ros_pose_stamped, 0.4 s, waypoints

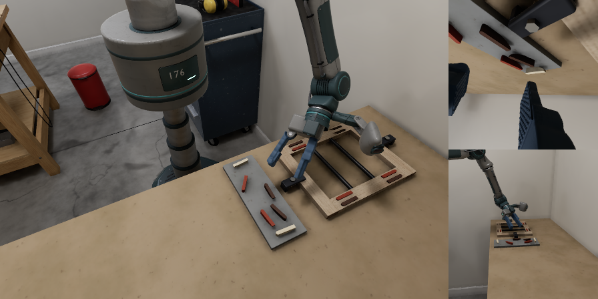R 663 48 100, 34 -74 -58, 92 39 5, 60. Base. Camera 892 -313 628, -57 37 -73, 58 81 -5
pose: {position: {x: 0.6631, y: 0.0484, z: 0.1000}, orientation: {x: 0.501, y: 0.733, z: -0.238, w: 0.394}}
gripper: {position: 0.0603}
base: {forward: 0.0000, left: 0.0000, turn_left: 0.000}

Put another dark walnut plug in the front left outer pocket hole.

pose: {position: {x: 0.6974, y: -0.0039, z: 0.0601}, orientation: {x: 0.597, y: 0.654, z: -0.283, w: 0.369}}
base: {forward: 0.0001, left: 0.0000, turn_left: 0.000}
